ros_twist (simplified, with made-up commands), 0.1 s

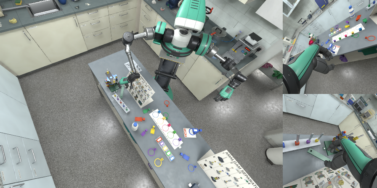R 506 -390 113, 0 1 -100, 15 -99 -1, 38, tips 15 20 125, 24 73 125, 7 74 125, -10 40 66, -21 39 59. L 467 401 322, 0 0 -100, -92 39 0, 18, tips 15 -31 124, 23 -64 125, 6 -63 125, -10 -40 66, -22 -39 59. Base. Camera 1100 -163 1214, -46 -3 -88, -27 96 10

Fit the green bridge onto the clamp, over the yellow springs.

right_twist: {linear: {x: -0.001, y: -0.022, z: -0.169}, angular: {x: -0.04, y: -0.01, z: 0.02}}
right_gripper: {position: 0.038}
right_thumb: {thumb_x: 0.000, thumb_y: 0.000, thumb_z: 0.000}
right_index: {index_x: 0.000, index_y: 0.000, index_z: 0.000}
right_middle: {middle_x: 0.000, middle_y: 0.000, middle_z: 0.000}
right_ring: {ring_x: 0.000, ring_y: 0.000, ring_z: 0.000}
right_little: {little_x: 0.000, little_y: 0.000, little_z: 0.000}
left_twist: {linear: {x: 0.000, y: 0.000, z: 0.000}, angular: {x: 0.00, y: 0.00, z: 0.00}}
left_gripper: {position: 0.018}
left_thumb: {thumb_x: 0.000, thumb_y: 0.000, thumb_z: 0.000}
left_index: {index_x: 0.000, index_y: 0.000, index_z: 0.000}
left_middle: {middle_x: 0.000, middle_y: 0.000, middle_z: 0.000}
left_ring: {ring_x: 0.000, ring_y: 0.000, ring_z: 0.000}
left_little: {little_x: 0.000, little_y: 0.000, little_z: 0.000}
cmd_vel: {linear: {x: 0.000, y: 0.000}, angular: {z: 0.00}}
